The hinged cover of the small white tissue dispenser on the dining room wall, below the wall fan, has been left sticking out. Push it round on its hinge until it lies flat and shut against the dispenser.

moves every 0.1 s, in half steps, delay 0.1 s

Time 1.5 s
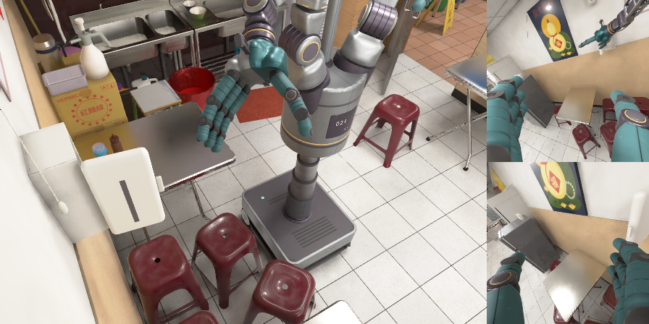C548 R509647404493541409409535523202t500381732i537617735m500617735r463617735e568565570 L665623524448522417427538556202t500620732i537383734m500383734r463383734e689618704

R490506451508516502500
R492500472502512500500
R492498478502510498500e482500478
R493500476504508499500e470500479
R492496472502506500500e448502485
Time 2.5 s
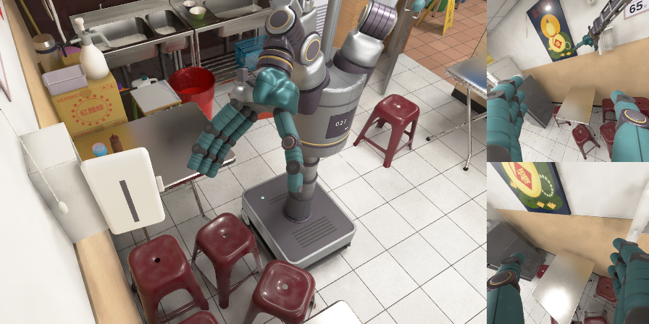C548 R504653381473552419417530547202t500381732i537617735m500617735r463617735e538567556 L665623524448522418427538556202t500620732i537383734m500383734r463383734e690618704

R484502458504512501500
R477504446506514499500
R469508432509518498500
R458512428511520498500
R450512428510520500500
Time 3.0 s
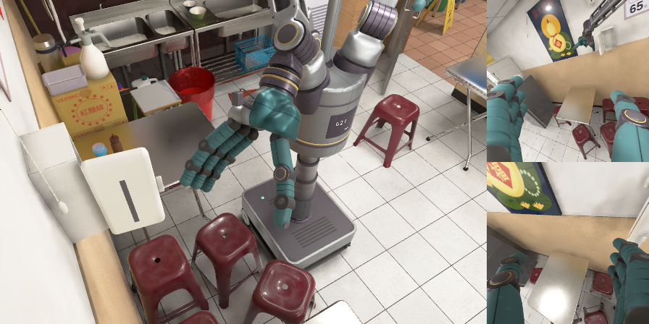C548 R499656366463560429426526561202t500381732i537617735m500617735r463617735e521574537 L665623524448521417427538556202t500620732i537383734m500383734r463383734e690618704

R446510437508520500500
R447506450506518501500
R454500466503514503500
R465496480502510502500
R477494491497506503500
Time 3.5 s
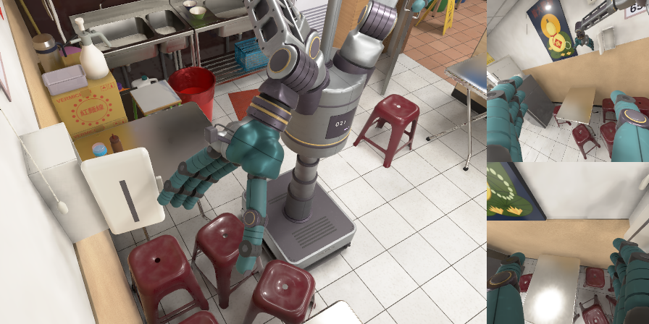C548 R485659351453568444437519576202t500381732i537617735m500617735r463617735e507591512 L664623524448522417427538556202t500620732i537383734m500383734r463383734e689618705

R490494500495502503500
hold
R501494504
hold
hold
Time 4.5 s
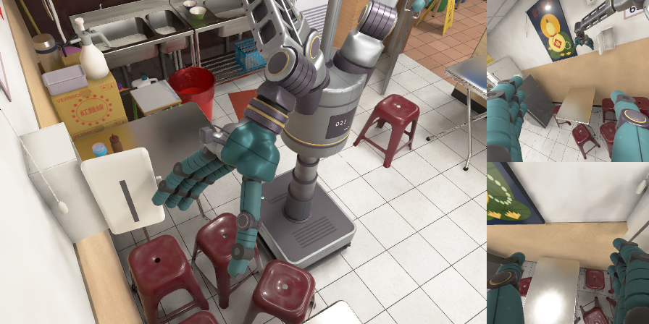C548 R483659351451567444438519576202t500381732i537617735m500617735r463617735e507592509 L664623524448522418427538557202t500620732i537383734m500383734r463383734e690618704

hold
hold
R491494514
R480494528
R469494538
R466494546
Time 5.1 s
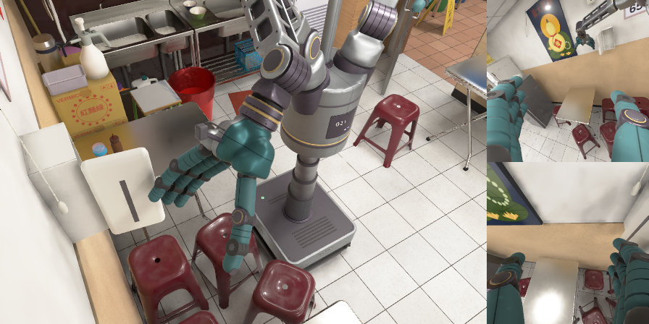C548 R480659353451567444439519576202t500381732i537617735m500617735r463617735e507591512 L664623523448522418427538557202t500620732i537383734m500383734r463383734e690618704

R468494555
R473494562502498500500
R480492567
R481494570502500498500
R476494566502500498500
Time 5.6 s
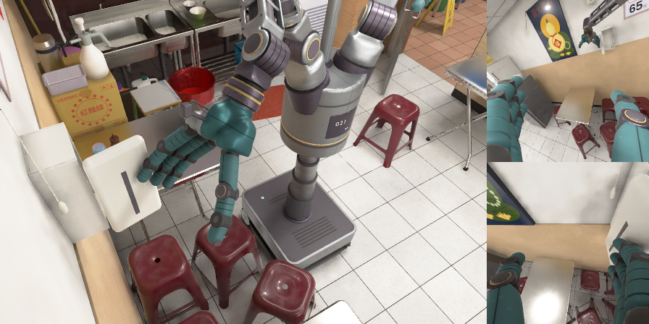C548 R472658368452566442437520575202t500381732i537617735m500617735r463617735e511581527 L664623524448522418427538557202t500620732i537383734m500383734r463383734e690617704

R468494563
R461494557
R454494552
R446496544
R443496537
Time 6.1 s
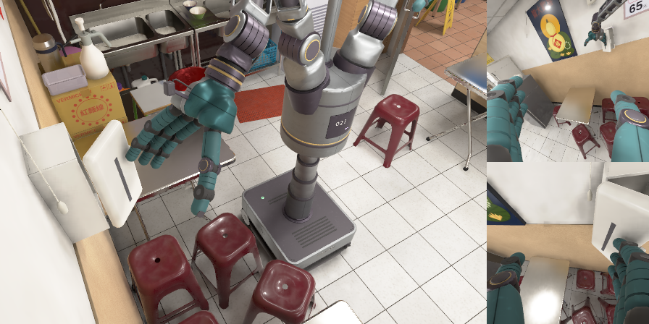C548 R463658382452566442436520575202t500381732i537617735m500617735r463617735e520574539 L665623524448522418427538557202t500620732i537383734m500383734r463383734e690617704

R443498529
R446494521
R452496514
R457496509
R466496507
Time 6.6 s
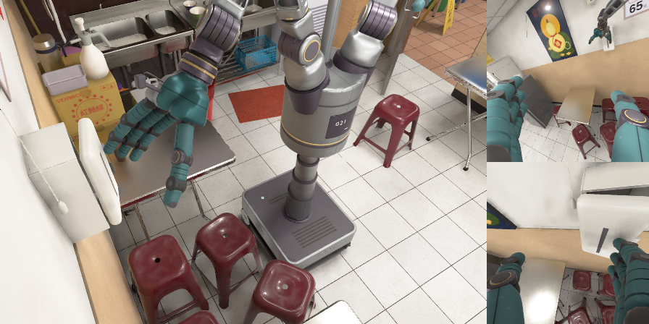C548 R447658388453567443437519575202t500381732i537617735m500617735r463617735e520573541 L664623524448522418427538557202t500620732i537383734m500383734r463383734e690618704

R472496504
R481494504
R487494503
R491494504
R493496503
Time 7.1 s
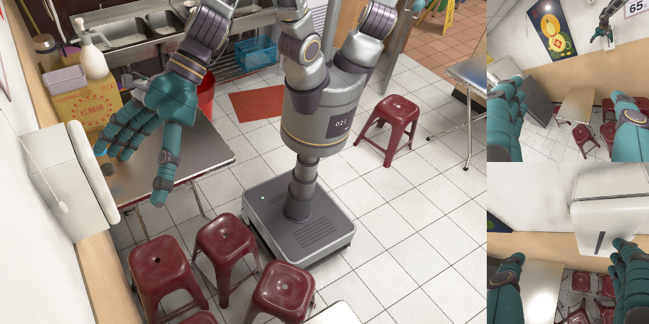C548 R442658388452568444438519576202t500381732i537616735m500617735r463617735e518574540 L665623524448522418427538556202t500620732i537383734m500383734r463383734e690617704

hold
Ri500502499
R497496505
R509490514i500503499
R525482526
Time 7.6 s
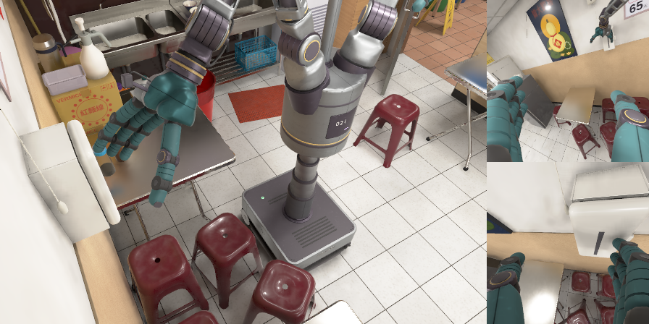C548 R441658388452567444438519576202t500381732i537616735m500617735r463617735e518574540 L664623524448522418427538557202t500620732i537383734m500383734r463383734e690618704

R545474538i500501500e551478531
R559466549i500499500
R570462556
R576460557
R566464555
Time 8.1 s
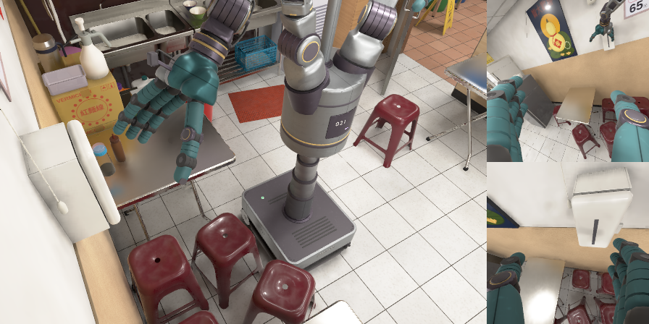C548 R455651400452566442437520575202t500381732i537617734m500617735r463617735e533568550 L665623524448522418427538557202t500620732i537383734m500383734r463383734e690617704

R555470548
R541476537
R529482527e526494524
R516490514
hold
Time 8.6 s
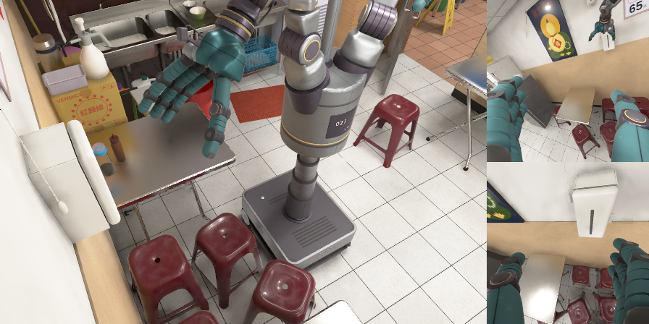C548 R468645410452566443437519575202t500381732i537617734m500617735r463617735e546565562 L665623524448522418427538557202t500620732i537383734m500383734r463383734e690617704

hold
R498498502
hold
hold
hold
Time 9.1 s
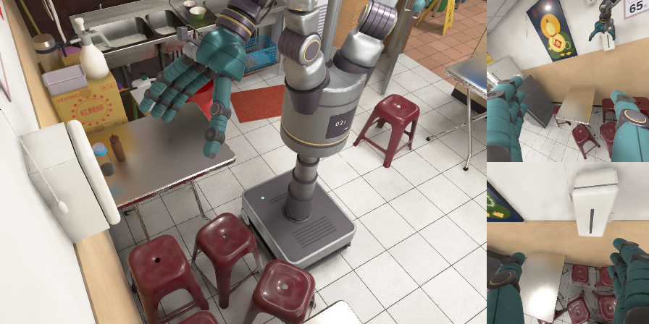C548 R468645410452567443437519575202t500381732i537617734m500617735r463617735e546565562 L664623524448522418427538557202t500620732i537383734m500383734r463383734e690617704

hold
hold
hold
hold
hold
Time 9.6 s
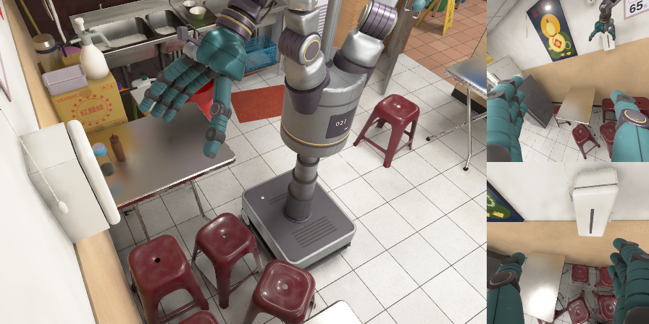C548 R468645410452567443437519575202t500381732i537617734m500617735r463617735e546565562 L665623524448522418427538556202t500620732i537383734m500383734r463383734e690617704

hold
hold
hold
hold
hold
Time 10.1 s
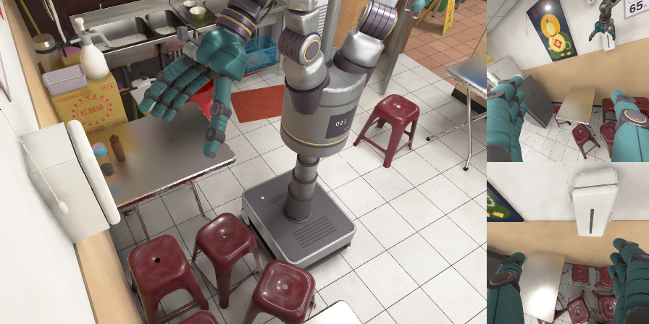C548 R468645410452567443437519575202t500381732i537617734m500617735r463617735e546565562 L665623524448522418427538556202t500620732i537383734m500383734r463383734e690617704

done
